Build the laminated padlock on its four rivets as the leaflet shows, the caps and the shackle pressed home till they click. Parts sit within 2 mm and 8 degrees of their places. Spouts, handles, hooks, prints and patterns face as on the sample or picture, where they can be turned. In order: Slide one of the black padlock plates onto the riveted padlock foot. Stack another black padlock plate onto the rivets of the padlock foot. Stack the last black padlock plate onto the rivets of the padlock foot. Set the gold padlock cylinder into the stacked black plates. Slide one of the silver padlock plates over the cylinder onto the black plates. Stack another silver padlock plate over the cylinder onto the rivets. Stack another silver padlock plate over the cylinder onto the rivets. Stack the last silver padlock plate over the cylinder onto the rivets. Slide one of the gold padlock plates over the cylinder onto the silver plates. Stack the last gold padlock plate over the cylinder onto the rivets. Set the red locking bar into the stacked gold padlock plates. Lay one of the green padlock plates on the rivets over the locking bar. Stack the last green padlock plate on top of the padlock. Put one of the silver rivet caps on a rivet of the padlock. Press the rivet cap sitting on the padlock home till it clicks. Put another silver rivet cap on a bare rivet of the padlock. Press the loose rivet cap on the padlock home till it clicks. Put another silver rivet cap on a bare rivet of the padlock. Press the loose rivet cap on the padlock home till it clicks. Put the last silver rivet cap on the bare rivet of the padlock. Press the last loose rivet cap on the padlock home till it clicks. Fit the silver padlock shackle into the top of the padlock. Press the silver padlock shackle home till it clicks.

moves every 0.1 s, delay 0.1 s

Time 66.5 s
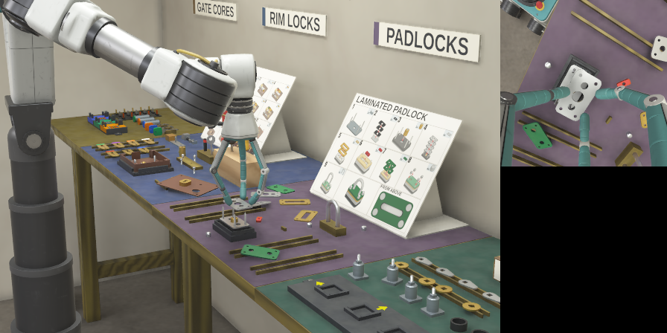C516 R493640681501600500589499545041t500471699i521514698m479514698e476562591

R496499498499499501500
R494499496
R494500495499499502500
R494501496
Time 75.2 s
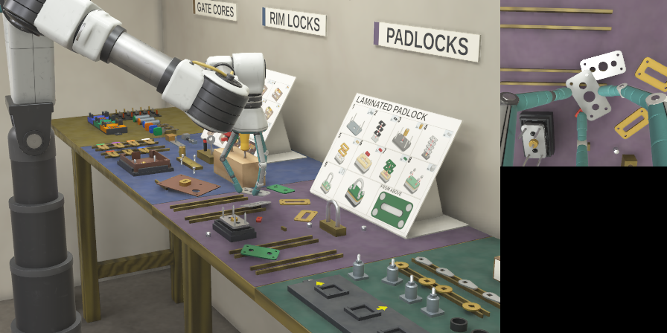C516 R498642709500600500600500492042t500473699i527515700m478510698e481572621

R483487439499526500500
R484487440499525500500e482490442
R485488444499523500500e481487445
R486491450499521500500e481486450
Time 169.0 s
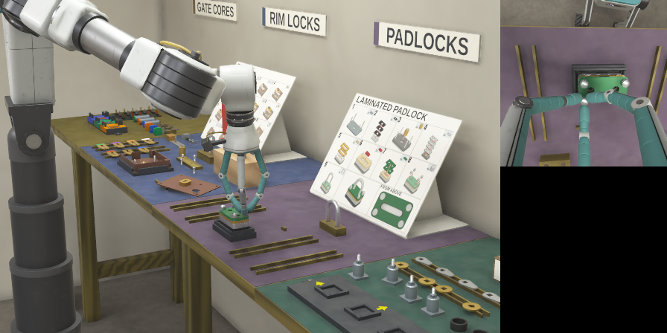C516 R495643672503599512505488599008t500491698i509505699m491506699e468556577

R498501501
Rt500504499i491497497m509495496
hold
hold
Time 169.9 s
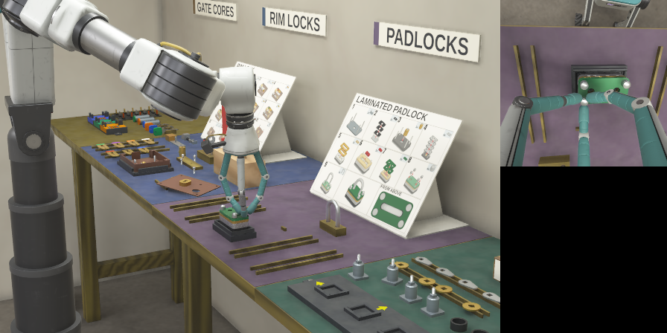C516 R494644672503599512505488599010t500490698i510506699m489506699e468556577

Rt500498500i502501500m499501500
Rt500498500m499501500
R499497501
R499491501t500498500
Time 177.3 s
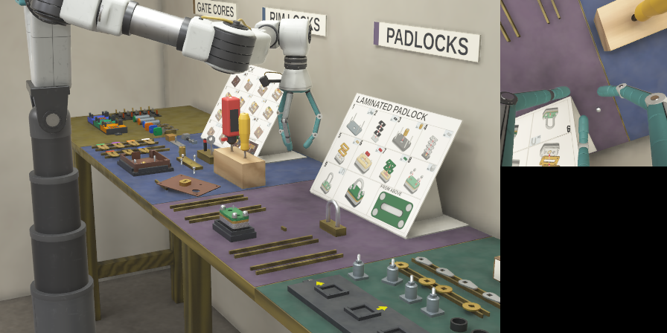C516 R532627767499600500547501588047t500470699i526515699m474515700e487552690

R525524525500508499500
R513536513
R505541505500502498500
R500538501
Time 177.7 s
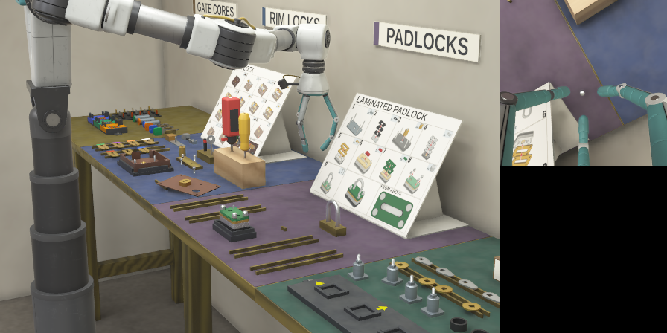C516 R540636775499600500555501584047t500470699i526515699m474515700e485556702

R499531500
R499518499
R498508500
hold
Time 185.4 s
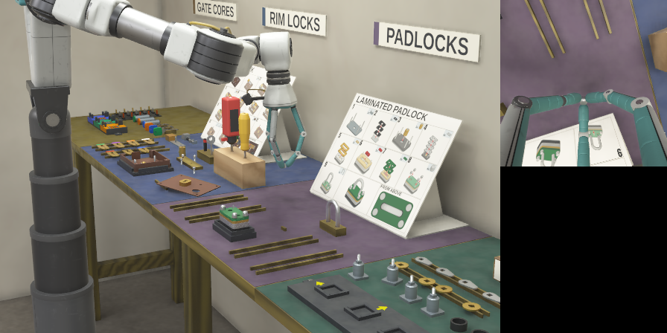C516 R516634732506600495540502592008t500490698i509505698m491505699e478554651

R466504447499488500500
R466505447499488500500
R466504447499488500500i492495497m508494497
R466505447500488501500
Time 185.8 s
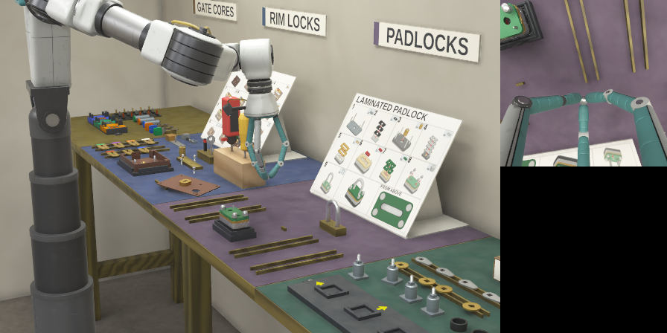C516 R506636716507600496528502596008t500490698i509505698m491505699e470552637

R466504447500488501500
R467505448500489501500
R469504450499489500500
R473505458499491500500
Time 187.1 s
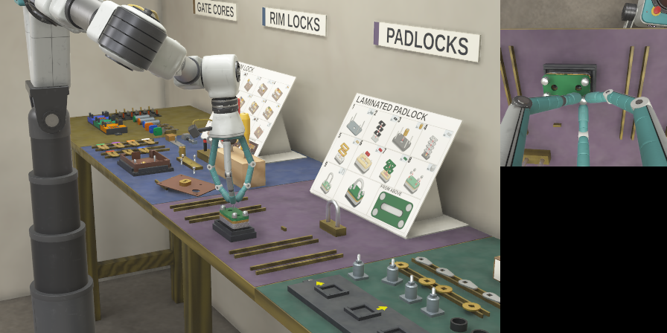C516 R488641686507600497506503600007t500490699i508504698m491505699e445540610

R498501501503500500500
R498503501
R499505501
R499506501
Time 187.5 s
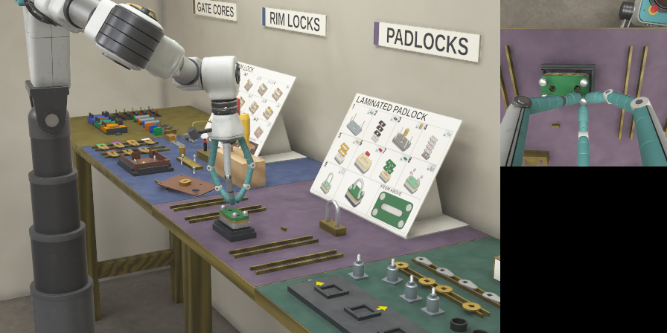C516 R488642686507600500506500600007t500490699i508504698m491505699e444539610

R499504501
hold
hold
Rt500503500i495497499m506496498
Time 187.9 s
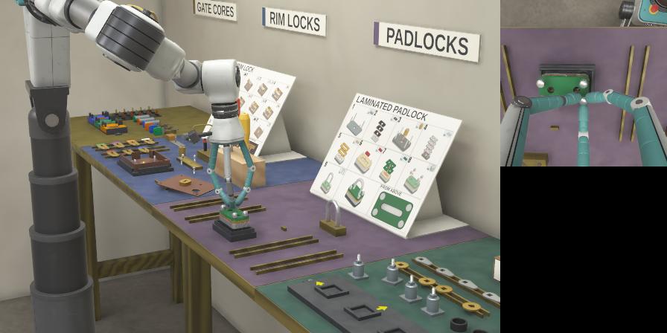C516 R488643687507600500506500600007t500490699i508504698m491505699e444540610

hold
Ri495497498
Rt500502499i497498499m503498499
Rt500500499i500500499m499500500
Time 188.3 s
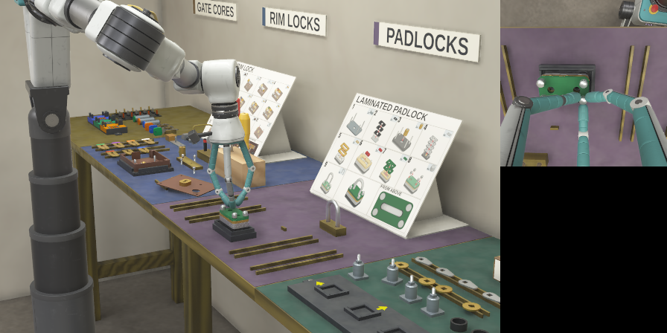C516 R488643687507600500506500600008t500489700i509504699m491505699e444540610

Rt500499500i501501500m499501500
Rt500499500i501501500m499501500
Rt500498500i502501500m498501500
Rt500498500
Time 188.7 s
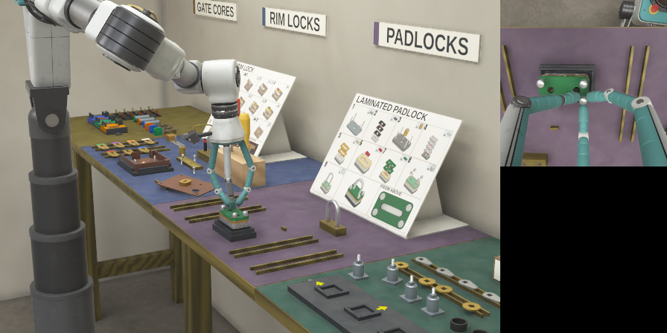C516 R488643687507600500506500600012t500487699i511505699m489506699e444540610

Ri502501500m498501500
Rt500499500i502502500
R499495501t500499500m499501500
R499488501
R499485501500500501500t500504500i497498500m504498500
R499489501500500503500
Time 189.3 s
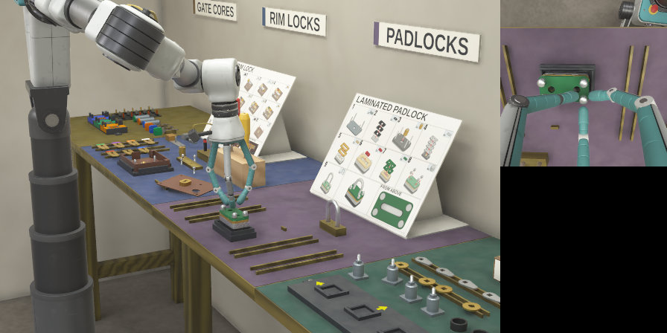C516 R488641686507600500506500600017t500485699i513508699m487507699e444539609

R500495501500500504500t500504500i497498500m504498500
R501499500500500505500t500504500i497498500m504498500
R501500500500500504500t500504500i497498500m504498500
R500501500t500504500i497498500m504498500
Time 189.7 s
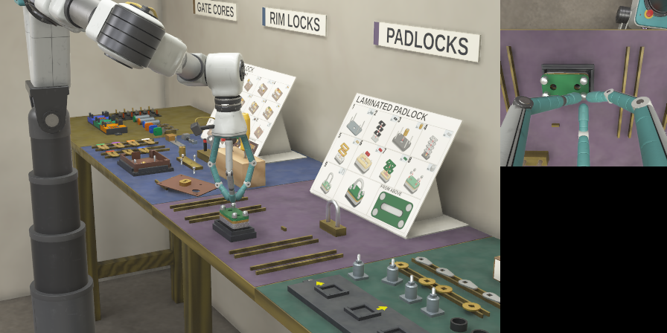C516 R488640686503600500505500600007t500491699i509505699m492505699e445539610

R499503501t500504500i497498500m504498500
R498505501t500504500i497499500m504498500
R498507501t500504500i496498501
R499508500i496498500
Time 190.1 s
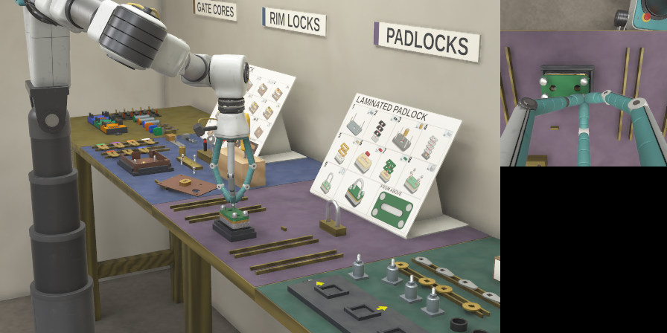C516 R488641686500600500506500600000t500494700i507504699m495504700e446539611

R498509500t500504498i496498498m505496497
R498511500t500508496i491495495m510493495
R498512500t500508497
Rm510493496
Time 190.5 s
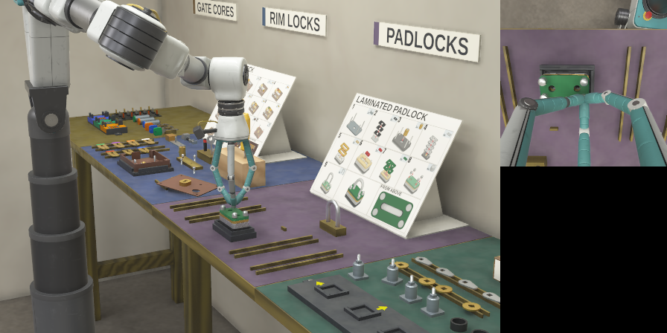C516 R488642687501600500506500600000t500495699i506504699m496504699e446540611

R498508500
R498504500
R498499500t500506498i492495497m509494497
R498494500t500501499i497498498m503497498
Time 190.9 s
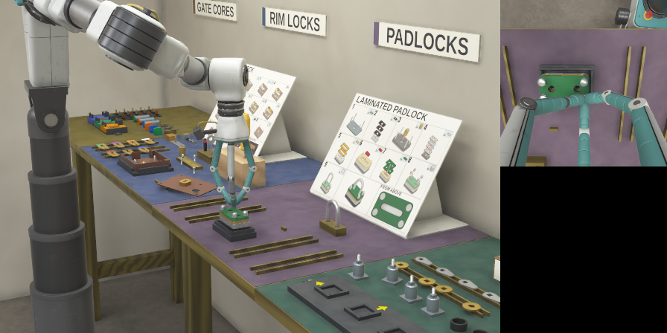C516 R488642687501600500506500600000t500495699i506504699m496504699e446540611

R498492500t500495500i502501500m496501500
Rt500493501i504503501m494502500
Ri504503501
R498497501
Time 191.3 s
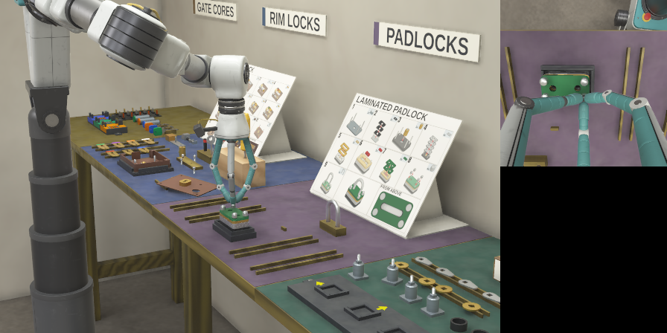C516 R488641686500600500506500600006t500490699i508505699m492505699e445539610

Rt500499500
hold
R502496500t500495500i504502500m495503500
R508492500t500491500i508504500m492505500
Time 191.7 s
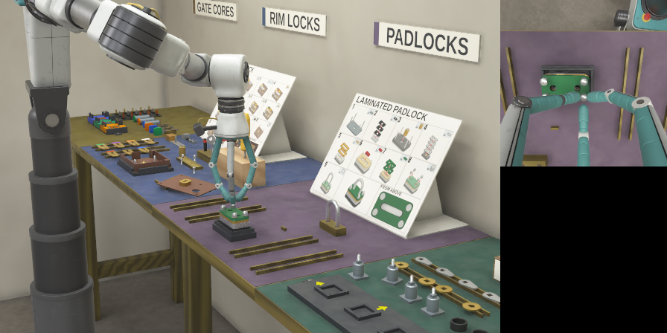C516 R488640686500600500506500600012t500487700i511506699m489506699e445539610

R519489498i507504500m493504500
R532489497
R544491495e514498509
R552491494e518501513
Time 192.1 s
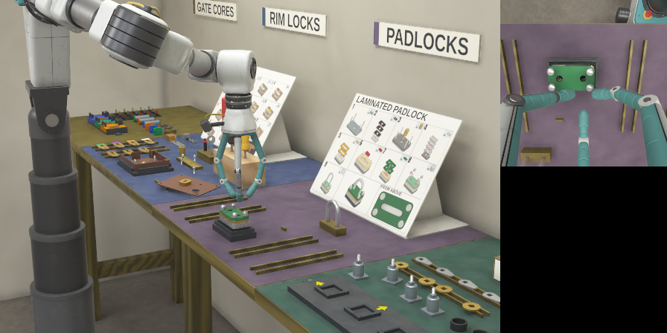C516 R496637685500600500506500600030t500479700i518511700m482511699e448539612

R557491493e520502515
R558490493
R558491493
R558491493
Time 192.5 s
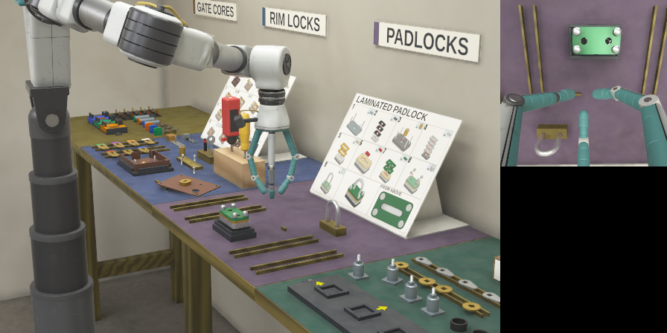C516 R513635683500600500506500600030t500479700i518511700m482511700e454540616

R556491494500501499500
R551491493
R544492495
R536493496
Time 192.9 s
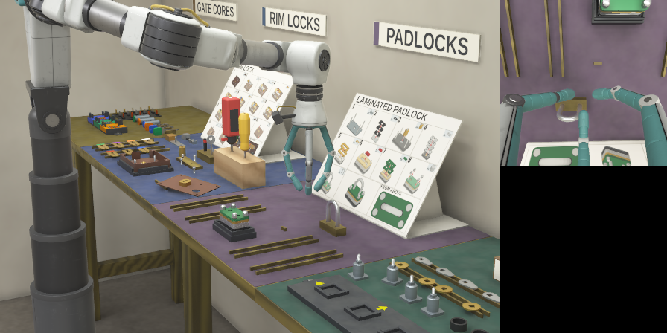C516 R533633680500600500506500600030t500479700i518511700m482511700e462542624

R525495497
hold
R504497500
hold
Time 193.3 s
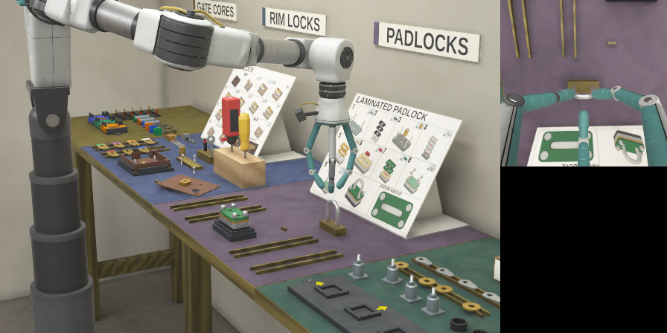C516 R544631679500600500506500600030t500479700i518511700m482511700e466543629

hold
hold
R499505501
R499512501
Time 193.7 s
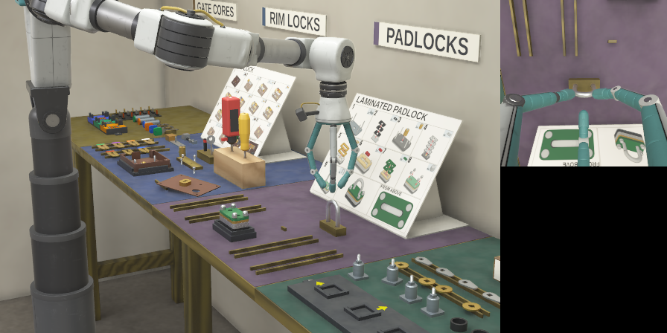C516 R544631679501600500506500600030t500479700i518511700m482511700e467543630

R499519502500500501500
R499520502
R498518502
R498514501
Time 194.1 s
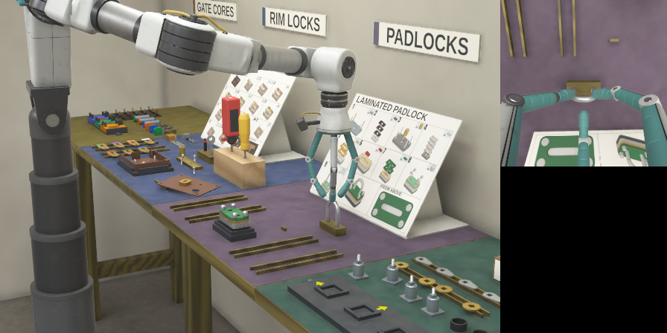C516 R544638679499600500506500600030t500479700i518511700m482511700e467546631

hold
R498503500
hold
Rt500503500i498498500m502499500
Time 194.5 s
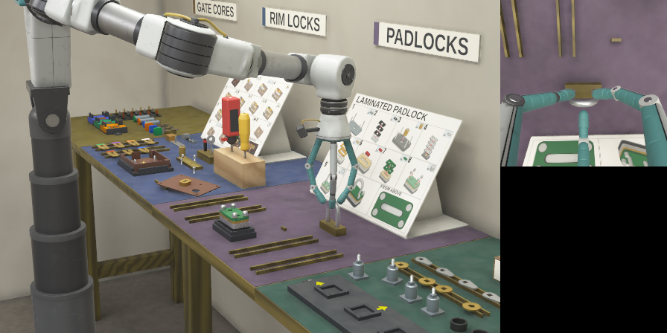C516 R544641679500600500506500600030t500479700i518511700m482511700e467547632

Rt500506500i496497500m504498500
Ri496498500m504498500
R499498501t500506500i495498500m504497500
Rt500506500i496498500m504497500
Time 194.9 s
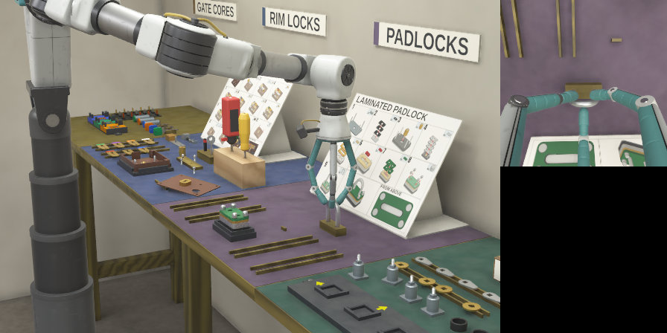C516 R544641679500600500506500600018t500486700i514508700m486508699e467547632

Rt500506500i496497500m504497500
Rt500501500i496497500m501500500
Ri495498500
Ri495498500
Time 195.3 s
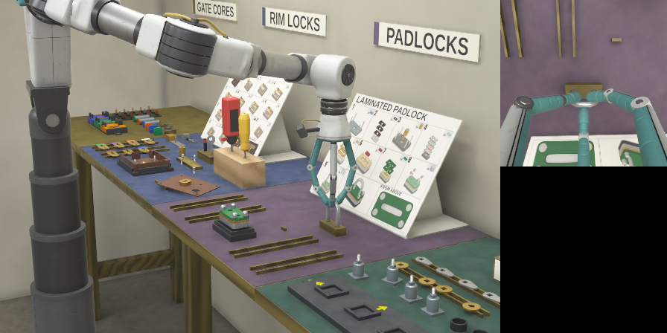C516 R544641679500600500506500600012t500489700i510505700m487508700e467547632

Rt500506498i496498498m506496498
Rt500510497i491496496m512493496
Rt500512496i487494494m517491494
Rm517490493
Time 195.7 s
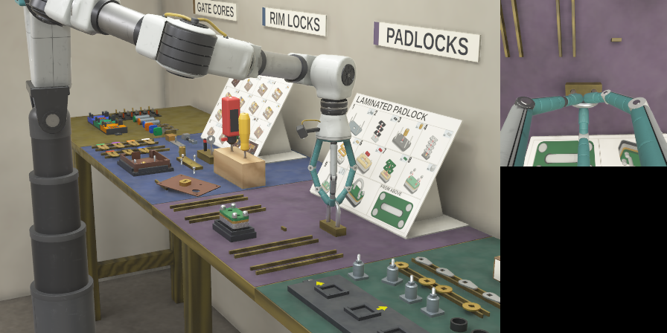C516 R544641679500600500506500600005t500493699i506502698m488508700e467547632

Rt500508497i490496496m516489493
Ri490497496m515489494
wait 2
R498496501i490498496
R498493501e501495500
R499489501
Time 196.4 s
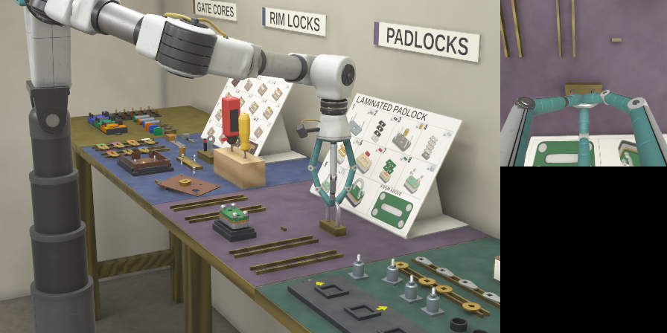C516 R544640679500600500506500600005t500493698i505502698m488508700e467547632

R499487500i490499497m515489493
R499484500
R497483500
R494482501
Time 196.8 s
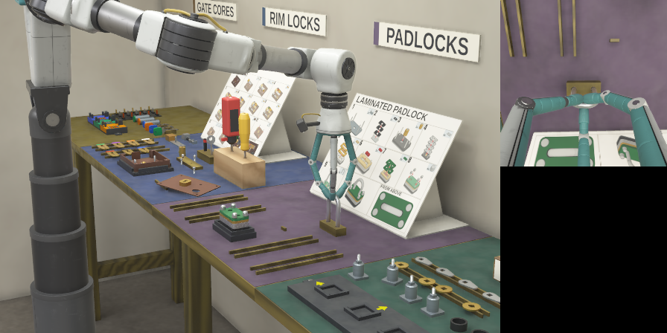C516 R544636679500600500506500600005t500494698i505502698m488508700e467545631

R488483501
R477485501i489500496
R466487499
R458488499
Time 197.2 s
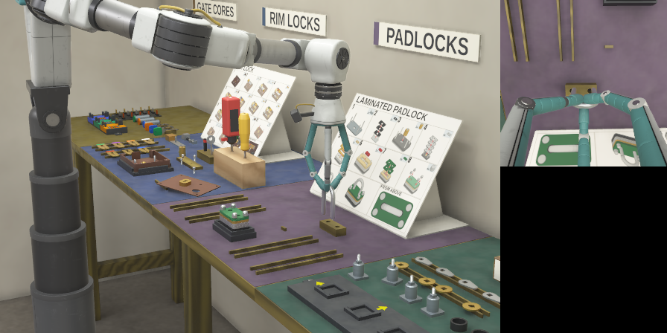C516 R540631679500600500506500600005t500494698i505502698m488508700e465543628

R454489499
R454489499i490501497m516488493
R454489499
R454489499
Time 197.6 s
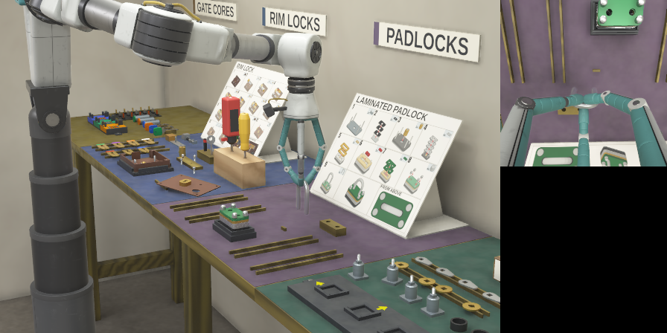C516 R523628679500600500506500600005t500494698i505503698m487507700e455539617

R453489499
R453489499t500508497i491495496m516491494
R454489499
R454489499
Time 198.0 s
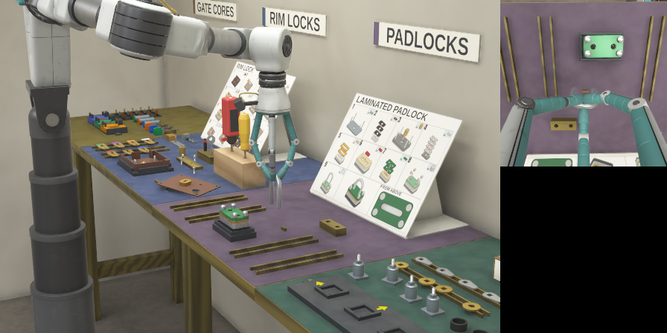C516 R509625678500600500506500600005t500494698i505502698m488508700e449536612

R454490499
R456494499
R460500500i489497496m514489494
R471508500
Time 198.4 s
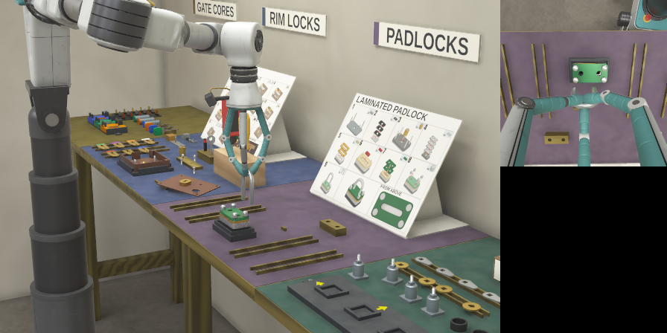C516 R492622677500600500506500600005t500494698i505502698m488508700e438530606

R483514501500499501500
R493512501
R497507501
hold
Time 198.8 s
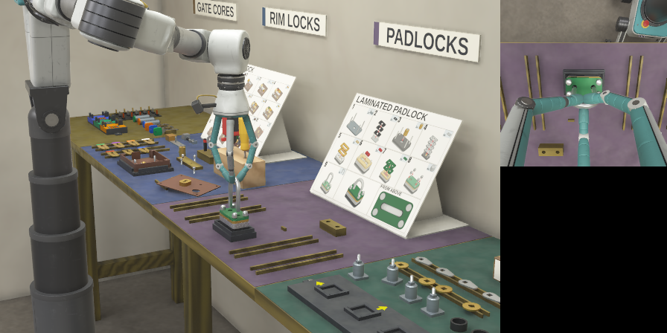C516 R488626678499600500506500600005t500494698i505502698m487508700e437530605

hold
hold
hold
R498500500500500499500i489498496m514488494
R497501500500501498500
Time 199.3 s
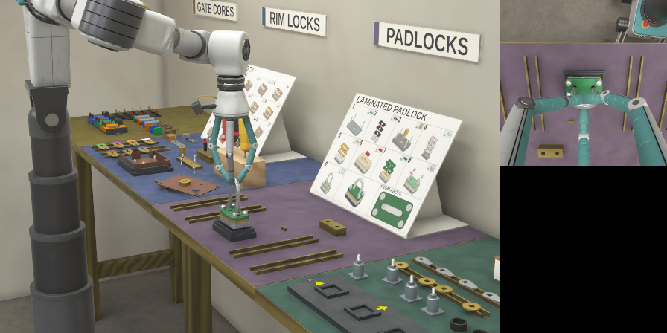C516 R488627677499600500506500600005t500494698i505502698m487507700e437530605

R497503500
R498504501
R499505501i491495496m516492494
R499505501
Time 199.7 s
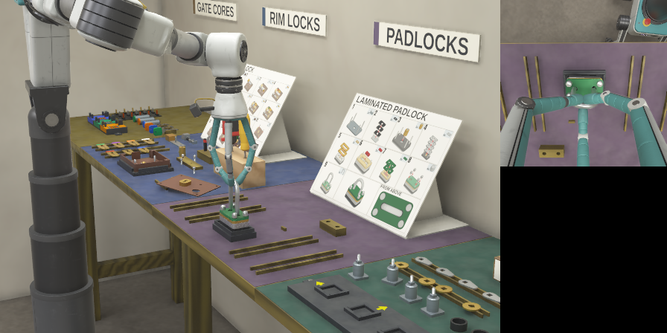C516 R487628677501600500507500600005t500494698i505502698m487507700e437530605

R498504500
R498504500
R498505501i490496496m514489494
R499505501
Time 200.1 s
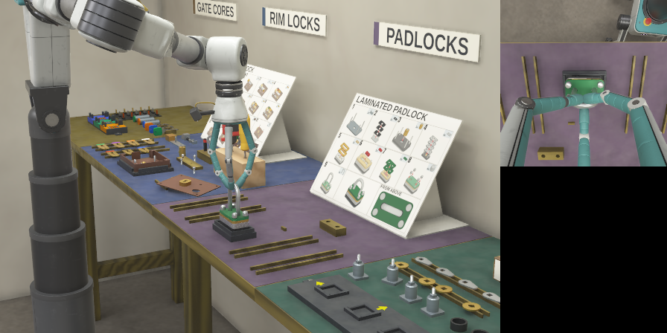C516 R487630677501600500507500600005t500494698i505501698m488508700e437531605

R499505501
R499504501
R498505501
R498505501
